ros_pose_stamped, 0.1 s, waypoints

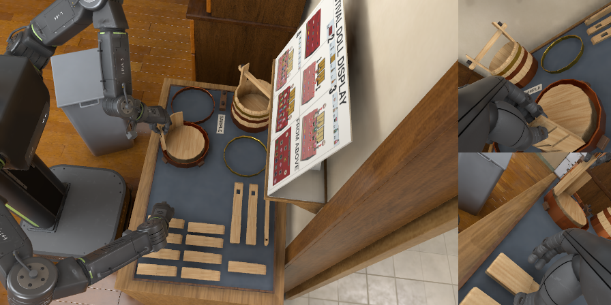R 494 -165 43, 0 0 -100, 0 100 0, 39, tips 13 14 104, 20 66 105, 5 66 105, -8 33 56, -18 33 50. L 466 94 161, 2 2 -100, -90 -43 -2, 2, tips 12 -30 104, 20 -45 106, 5 -46 105, -8 -36 47, -18 -35 43. Base. Camera 669 -495 1183, 2 46 -89, 99 8 6
right_pose: {position: {x: 0.4939, y: -0.1650, z: 0.0430}, orientation: {x: 0.000, y: 1.000, z: 0.002, w: 0.000}}
right_gripper: {position: 0.0393}
right_thumb: {thumb_x: 0.0127, thumb_y: 0.0137, thumb_z: 0.1042}
right_index: {index_x: 0.0197, index_y: 0.0656, index_z: 0.1053}
right_middle: {middle_x: 0.0054, middle_y: 0.0656, middle_z: 0.1053}
right_ring: {ring_x: -0.0084, ring_y: 0.0334, ring_z: 0.0555}
right_little: {little_x: -0.0180, little_y: 0.0327, little_z: 0.0500}
left_pose: {position: {x: 0.4662, y: 0.0944, z: 0.1609}, orientation: {x: -0.846, y: 0.533, z: -0.002, w: 0.012}}
left_gripper: {position: 0.0024}
left_thumb: {thumb_x: 0.0121, thumb_y: -0.0305, thumb_z: 0.1043}
left_index: {index_x: 0.0202, index_y: -0.0450, index_z: 0.1058}
left_middle: {middle_x: 0.0050, middle_y: -0.0460, middle_z: 0.1052}
left_ring: {ring_x: -0.0081, ring_y: -0.0358, ring_z: 0.0472}
left_little: {little_x: -0.0184, little_y: -0.0353, little_z: 0.0427}
base: {forward: 0.0000, left: 0.0000, turn_left: 0.000}

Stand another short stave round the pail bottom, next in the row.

right_pose: {position: {x: 0.4941, y: -0.1653, z: 0.0383}, orientation: {x: -0.004, y: 1.000, z: 0.001, w: 0.001}}
right_gripper: {position: 0.0392}
right_thumb: {thumb_x: 0.0129, thumb_y: 0.0137, thumb_z: 0.1042}
right_index: {index_x: 0.0197, index_y: 0.0652, index_z: 0.1051}
right_middle: {middle_x: 0.0052, middle_y: 0.0650, middle_z: 0.1051}
right_ring: {ring_x: -0.0084, ring_y: 0.0333, ring_z: 0.0555}
right_little: {little_x: -0.0178, little_y: 0.0327, little_z: 0.0501}
left_pose: {position: {x: 0.4661, y: 0.0944, z: 0.1499}, orientation: {x: -0.847, y: 0.532, z: -0.001, w: 0.013}}
left_gripper: {position: 0.0000}
left_thumb: {thumb_x: 0.0144, thumb_y: -0.0427, thumb_z: 0.1000}
left_index: {index_x: 0.0183, index_y: -0.0384, index_z: 0.1033}
left_middle: {middle_x: 0.0052, middle_y: -0.0409, middle_z: 0.1031}
left_ring: {ring_x: -0.0082, ring_y: -0.0355, ring_z: 0.0474}
left_little: {little_x: -0.0181, little_y: -0.0349, little_z: 0.0427}
base: {forward: 0.0005, left: -0.0003, turn_left: -0.001}
